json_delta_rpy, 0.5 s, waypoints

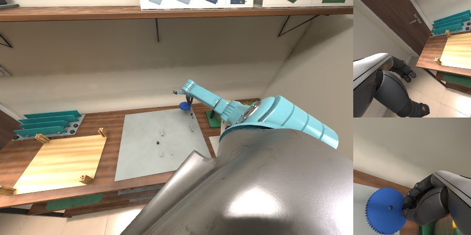R 437 -610 144, 0 0 -100, 35 -94 0, 7, tips 15 35 124, 24 57 125, 6 56 126. L 412 401 463, 0 0 -100, -97 -26 0, 60, tips 15 -9 125, 23 -84 126, 7 -85 126. Base. Head -49 48. Camera 74 -59 704, 45 -51 -74, -75 -66 0

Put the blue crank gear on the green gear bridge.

{"right": {"position": {"x": -66.8, "y": -92.4, "z": 41.7}, "rotation": {"roll": 0.2, "pitch": 0.1, "yaw": 0.5}, "grip": 0.00, "thumb": {"thumb_x": 1.6, "thumb_y": 25.2, "thumb_z": -10.4}, "index": {"index_x": -2.7, "index_y": -12.6, "index_z": -5.1}, "middle": {"middle_x": -0.5, "middle_y": -12.7, "middle_z": -7.0}}, "left": {"position": {"x": -0.2, "y": -0.1, "z": 0.1}, "thumb": {"thumb_x": 0.1, "thumb_y": -0.1, "thumb_z": 0.0}, "index": {"index_x": 0.0, "index_y": 0.3, "index_z": -0.1}, "middle": {"middle_x": 0.1, "middle_y": -0.3, "middle_z": 0.0}}, "base": {"forward": 0.1, "left": 0.2, "turn_left": 0.0}, "head": {"pan": 0.2, "tilt": 0.0}}
